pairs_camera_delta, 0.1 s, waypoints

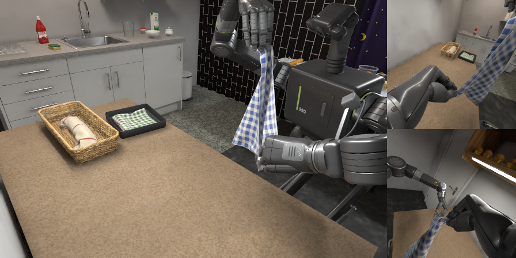R 183 -214 634, 14 97 19, 1 19 -98, 0, tips 13 40 125, 21 49 125, 4 48 126, -13 47 122, -28 49 110. L 193 55 596, 10 22 97, 97 19 -14, 0, tips 12 -39 125, 20 -51 126, 4 -48 126, -13 -47 122, -28 -49 109. Base. Camera 603, 4 -87 -50

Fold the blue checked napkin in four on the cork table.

R: position x=+0 y=-1 z=+1 rotation rx=+0.1 ry=-0.3 rz=-0.2 thumb thumb_x=+4 thumb_y=+18 thumb_z=-6 index index_x=-1 index_y=-10 index_z=-3 middle middle_x=+0 middle_y=-5 middle_z=-3 ring ring_x=+0 ring_y=+0 ring_z=+0 little little_x=+0 little_y=+0 little_z=+0 | L: position x=+1 y=+0 z=+0 rotation rx=+0.0 ry=+0.1 rz=+0.0 thumb thumb_x=+4 thumb_y=-19 thumb_z=-7 index index_x=+0 index_y=+11 index_z=-4 middle middle_x=+0 middle_y=+4 middle_z=-2 ring ring_x=+0 ring_y=+0 ring_z=+0 little little_x=+0 little_y=+0 little_z=+0 | base forward=+0 left=+1 turn_left=+0.0
